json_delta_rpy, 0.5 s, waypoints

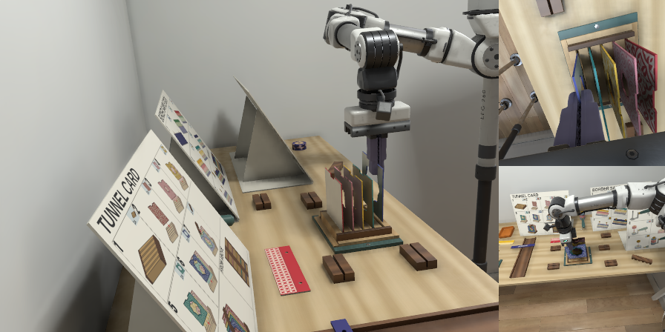R 657 237 940, 0 -5 -100, 100 -8 0, 2. Base. Camera 1051 1068 1235, -17 -94 -29, -98 20 -9

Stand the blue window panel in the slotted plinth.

{"arm": {"position": {"x": 0.0, "y": -0.3, "z": -8.1}, "rotation": {"roll": 0.5, "pitch": 0.1, "yaw": 0.0}, "grip": 0.00}}
